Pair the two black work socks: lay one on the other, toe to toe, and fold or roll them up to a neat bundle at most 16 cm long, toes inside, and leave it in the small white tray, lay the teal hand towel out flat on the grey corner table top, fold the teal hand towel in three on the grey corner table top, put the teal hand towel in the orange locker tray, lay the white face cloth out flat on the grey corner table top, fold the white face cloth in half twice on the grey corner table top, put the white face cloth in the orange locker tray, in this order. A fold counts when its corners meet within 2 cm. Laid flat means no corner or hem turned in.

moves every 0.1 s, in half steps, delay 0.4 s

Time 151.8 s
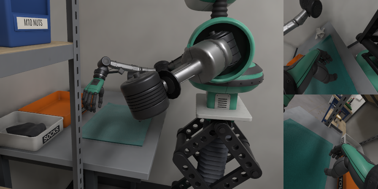C517 R452597507500600500467500406046t515516624i521577625m504577625r487578621l473579609e533561559 L506598486500600500487500401046t515484625i521423625m504423625r487423622l472421609e504541379

R487530487500488500500 L507534516500504500500
R473560477500480500500 L513566529500506500500
R475568477500482500500 L513572527500506500500
R485554487 L507556514
R494544496 L506546506
R502538500 L504540502
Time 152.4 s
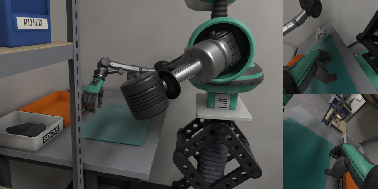C517 R451599506500600500469500405046t515516624i521577625m504577625r487578621l473579609e532561558 L506600487500600500487500401046t515484625i521423625m504423625r487423622l472421609e503542380

R502524500 L502526500
R502510500500500500500
Li500499501
Rm501501501
Rt500504500i500498500m500499501r500498500l500498500 Lt500496500i500501501m500502501r500503500l501502500
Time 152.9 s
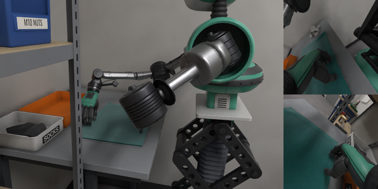C517 R447613503500600500477500403046t515516624i521577625m504577625r487578621l473579609e529561550 L508614491500600500484500401046t515484625i521423625m504423625r487423622l472421609e503549385

Rt500506500i500496500m500496501r500495500l500495500 Lt500494499i500505500m500504500r500505500l501505500
Lt500494500m500505500r500505500
R500508502t500505500i500496500m500495500r500495500l500495500 Lt500495500i500505500m500505500r500506500l500504500
Rt500504500i500496500m500495500r500495500l500495500 L498508496t500496500i500505500m500505500r500506500l500504500
Rt500504500i500496500m500495500r500496500l500495500 Lt500495500i500505500m500505500r500506500l500504500
Rt500505500i500496500m500496500r500495500l500495500 Lt501495500i501505500m500505500r500506500l500504500
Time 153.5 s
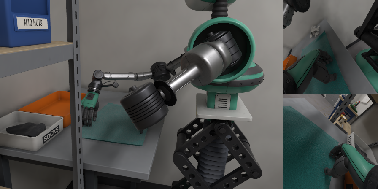C517 R447614503499600500477500403042t515518624i521575625m504575625r487575621l473577609e529562549 L508615491500600501484501401042t515482625i521425625m504425625r487425622l473423609e503549385

Rt500505500i500496501m500496501r500496500l500495500 Lt501495500i501505500m500505500r500506500l500505500
Rt500505500i500496501m500496501r500496500l500495500 Lt500494500i500505500m500505500r500506500l500505500
Rt500506500i500495500m500496500r500496500l500495500 Lt500494500i500505500m500505500r500506500l500505500
Rt500506500i500493500m500495500r500496500l500495500 Lt500494500i500505500m500505500r500506500l500505500
Rt500506500i500493500m500495500r500496500l500495500 Lt500494499i500505500m500505500r500506500l500505500
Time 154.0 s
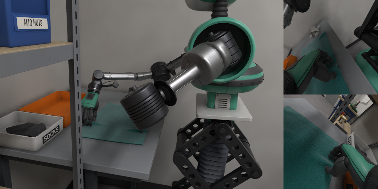C517 R447614503499600500477500403030t515523625i521569625m504568625r487567621l473568609e529561549 L508615491500600501484501401029t515476625i521431625m504433625r488436622l473430609e503549385

Rt500506500i500493500m500495500r500495500l500495500 Lt500493499i500505500m500505500r500506500l500505500
Rt500506499i500492499m500495500r500495500l500495500 Li500505500m500505500r500506500l500505500
Rt500506499i500492499m500495500r500495500l500495500 Lt501496500i500505500m500505500r500506499l500506500
Rt500506499i500493499m500495500r500495500l500495500 Lt501496500i500505500m500505500r500505499l500506500
Rt500501500i500493499m500495500r500495500l500495500 Lt501495500i500506500m500505500l500506500
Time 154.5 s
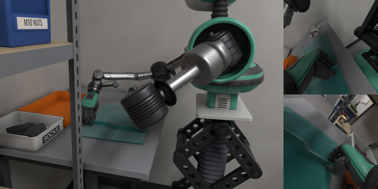C517 R447614503499600500477499403017t515530625i521562626m504562625r487561621l473561609e529561549 L508615491500600501484501401015t515470625i521438625m504440625r487444622l473438609e503549385

Ri500496500m500494500r500495500l500495500 Lt501493500i500501500m500506500l500506500
Rt501511497i500494498m500497499r500495500l500497500 Lt501497499m500506499
Rt503526491i499486494m501494497r500496500 Lt501494499i500504499m500502499
Rt505539482i498480490m501491494r500497500l500499500 Lt502480493i499512496m501506497
Rt505540480i498480490m501490495 Lt504467486i499519493m501509495
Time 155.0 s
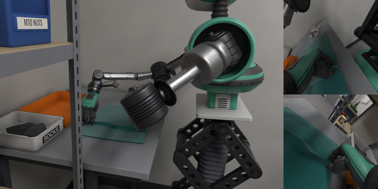C517 R447613503499600500477499403008t515532625i521554626m504555626r487552622l473552609e529561549 L508614491500600501484501401005t514466625i521444626m504447626r487452622l472448610e503549385

Lt506458479i498522490m501512494
Lt506459479
hold
Ri498479490m500489495
hold
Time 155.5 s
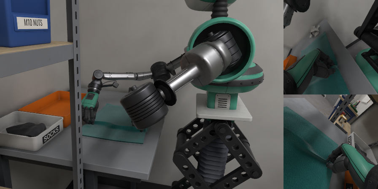C517 R447614503500600500477500403001t515536624i521551625m504554625r487547622l472549610e529561549 L508615491500600500484500401001t514465625i522448625m504448626r487453621l472451610e503549385

hold
Rt505539480
Ri498479490
Rm502489495
hold
Ri498479489
Rm500489494
hold
